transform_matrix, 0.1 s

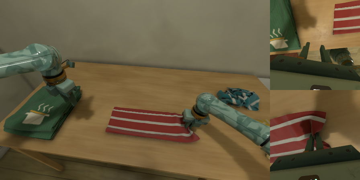R 487 -231 814, 1 6 -100, -1 -100 -6, 8. L 420 335 1013, 0 0 -100, -33 -94 0, 36. Base. Head 8 45. Camera 135 11 1408, 70 10 -71, 14 -99 0
right matrix: 1.000 -0.009 0.006 0.487 -0.009 -0.998 0.057 -0.231 0.005 -0.057 -0.998 0.814; gripper: 0.008
left matrix: 0.942 -0.335 0.001 0.420 -0.335 -0.942 0.002 0.335 0.001 -0.002 -1.000 1.013; gripper: 0.036
base: 0.000 0.000 0.000
head: 0.140 0.787

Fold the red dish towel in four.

right matrix: 1.000 -0.009 0.004 0.486 -0.009 -0.998 0.056 -0.230 0.003 -0.056 -0.998 0.814; gripper: 0.004
left matrix: 0.942 -0.335 0.001 0.421 -0.335 -0.942 0.002 0.335 0.000 -0.002 -1.000 1.012
